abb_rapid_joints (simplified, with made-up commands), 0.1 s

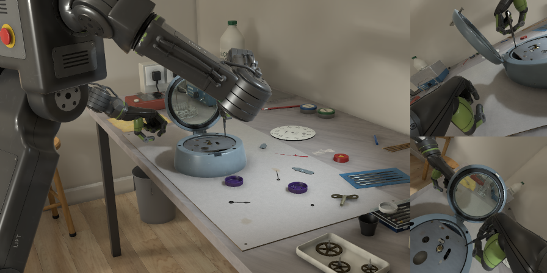R joints 38 43 -49 97 65 -53 -18, 504 -149 116, 9 5 -100, 59 81 9, 0, tips 17 37 106, 19 54 108, 7 45 62, -11 43 56, -22 42 51. L joints 44 43 -92 103 -17 -37 98, 450 78 26, 22 -29 -93, -91 29 -31, 3, tips 17 -34 107, 18 -60 107, 6 -43 74, -10 -40 66, -21 -39 59. Torso joints 471. Base. Camera -620 -997 554, 73 60 -33, 62 -78 -4
T_ROB_R: MoveAbsJ [38.0,43.1,-49.1,97.4,64.5,-52.8,-18.1], v10, fine, tool0;
T_ROB_R: g_MoveTo 0.0;
T_ROB_R: Set_thumb [17.4,36.6,106.4];
T_ROB_R: Set_index [18.9,53.7,108.0];
T_ROB_R: Set_middle [6.8,45.1,62.1];
T_ROB_R: Set_ring [-10.6,42.9,55.8];
T_ROB_R: Set_little [-21.8,41.9,51.1];
T_ROB_L: MoveAbsJ [44.0,43.2,-92.4,103.0,-16.8,-36.8,97.5], v10, fine, tool0;
T_ROB_L: g_MoveTo 2.6;
T_ROB_L: Set_thumb [17.4,-33.9,106.6];
T_ROB_L: Set_index [18.3,-59.6,107.4];
T_ROB_L: Set_middle [6.1,-43.4,74.2];
T_ROB_L: Set_ring [-10.0,-40.2,66.2];
T_ROB_L: Set_little [-21.4,-39.3,59.4];
Set_torso [471.1];
Set_base [0.0,0.0,0.0];

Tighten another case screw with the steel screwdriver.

T_ROB_R: MoveAbsJ [36.2,42.8,-48.4,100.2,56.0,-52.8,-6.8], v150, fine, tool0;
T_ROB_R: Set_thumb [21.4,55.7,94.3];
T_ROB_R: Set_index [23.3,34.8,94.1];
T_ROB_R: Set_middle [6.8,45.2,62.6];
T_ROB_R: Set_ring [-9.9,43.2,55.5];
T_ROB_R: Set_little [-21.8,42.0,50.8];
T_ROB_L: MoveAbsJ [44.0,43.2,-92.4,103.0,-16.7,-36.8,97.5], v10, fine, tool0;
T_ROB_L: g_MoveTo 2.9;
T_ROB_L: Set_thumb [17.3,-33.7,106.7];
T_ROB_L: Set_index [18.2,-59.8,107.5];
T_ROB_L: Set_middle [6.0,-43.3,73.4];
T_ROB_L: Set_little [-21.1,-39.3,59.5];
Set_base [0.0,0.1,0.0];
